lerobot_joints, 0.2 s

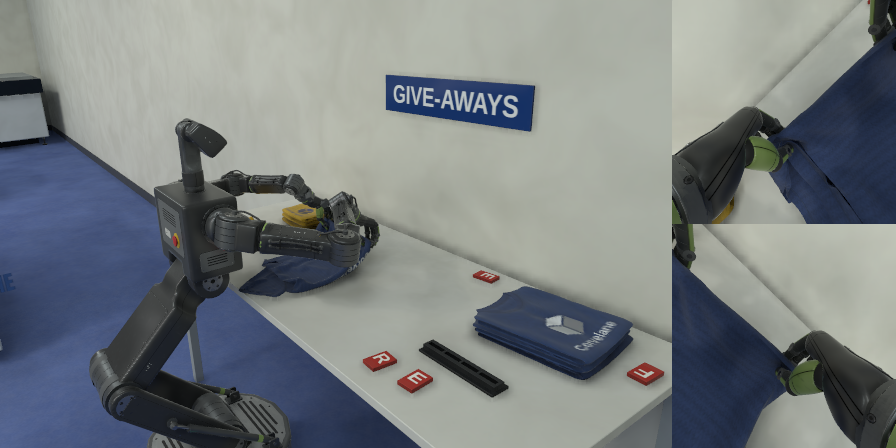R joints 78 44 -76 106 50 -71 54, 560 -148 100, 10 2 -100, 98 17 10, 0, tips 19 48 120, 21 64 127, 3 60 125, -13 54 122, -28 54 109. L joints 81 35 -80 103 48 -74 61, 556 82 98, 8 -3 -100, -98 18 -9, 1, tips 20 -46 121, 22 -64 127, 5 -60 126, -13 -53 122, -27 -54 109. Torso joints 334. Base. Camera -525 -1602 828, 52 78 -34, 83 -56 -3
{"right_j1.pos": 78.4, "right_j2.pos": 44.2, "right_j3.pos": -76.0, "right_j4.pos": 105.9, "right_j5.pos": 50.0, "right_j6.pos": -70.7, "right_j7.pos": 53.9, "right_grip.pos": 0, "right_thumb_x.pos": 19.2, "right_thumb_y.pos": 48.2, "right_thumb_z.pos": 120.5, "right_index_x.pos": 20.7, "right_index_y.pos": 63.6, "right_index_z.pos": 126.8, "right_middle_x.pos": 3.2, "right_middle_y.pos": 59.9, "right_middle_z.pos": 125.5, "right_ring_x.pos": -12.8, "right_ring_y.pos": 53.6, "right_ring_z.pos": 122.4, "right_little_x.pos": -27.9, "right_little_y.pos": 53.9, "right_little_z.pos": 109.5, "left_j1.pos": 80.9, "left_j2.pos": 34.7, "left_j3.pos": -79.5, "left_j4.pos": 103.5, "left_j5.pos": 48.3, "left_j6.pos": -73.9, "left_j7.pos": 60.8, "left_grip.pos": 1, "left_thumb_x.pos": 19.7, "left_thumb_y.pos": -46.0, "left_thumb_z.pos": 121.4, "left_index_x.pos": 22.2, "left_index_y.pos": -63.6, "left_index_z.pos": 126.7, "left_middle_x.pos": 4.9, "left_middle_y.pos": -59.9, "left_middle_z.pos": 126.2, "left_ring_x.pos": -12.6, "left_ring_y.pos": -53.2, "left_ring_z.pos": 121.8, "left_little_x.pos": -27.1, "left_little_y.pos": -53.9, "left_little_z.pos": 109.1, "t1.pos": 333.6, "forward.pos": 0.0, "left.pos": 0.0, "turn_left.pos": 0.0}

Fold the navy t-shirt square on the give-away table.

{"right_j1.pos": 77.9, "right_j2.pos": 42.6, "right_j3.pos": -76.2, "right_j4.pos": 102.0, "right_j5.pos": 50.6, "right_j6.pos": -69.2, "right_j7.pos": 51.9, "right_grip.pos": 0, "right_thumb_x.pos": 21.2, "right_thumb_y.pos": 79.4, "right_thumb_z.pos": 100.0, "right_index_x.pos": 19.5, "right_index_y.pos": 32.0, "right_index_z.pos": 112.6, "right_middle_x.pos": 4.5, "right_middle_y.pos": 46.3, "right_middle_z.pos": 118.6, "right_ring_x.pos": -12.6, "right_ring_y.pos": 52.2, "right_ring_z.pos": 121.9, "right_little_x.pos": -27.8, "right_little_y.pos": 53.9, "right_little_z.pos": 109.5, "left_j1.pos": 80.3, "left_j2.pos": 33.5, "left_j3.pos": -79.7, "left_j4.pos": 99.9, "left_j5.pos": 48.8, "left_j6.pos": -72.2, "left_j7.pos": 58.9, "left_grip.pos": 0, "left_thumb_x.pos": 21.4, "left_thumb_y.pos": -80.2, "left_thumb_z.pos": 98.9, "left_index_x.pos": 19.7, "left_index_y.pos": -33.8, "left_index_z.pos": 113.2, "left_middle_x.pos": 4.9, "left_middle_y.pos": -45.8, "left_middle_z.pos": 118.9, "left_ring_x.pos": -12.5, "left_ring_y.pos": -53.0, "left_ring_z.pos": 121.3, "left_little_x.pos": -27.0, "left_little_y.pos": -53.9, "left_little_z.pos": 109.1, "t1.pos": 333.6, "forward.pos": 0.1, "left.pos": 0.0, "turn_left.pos": 0.0}
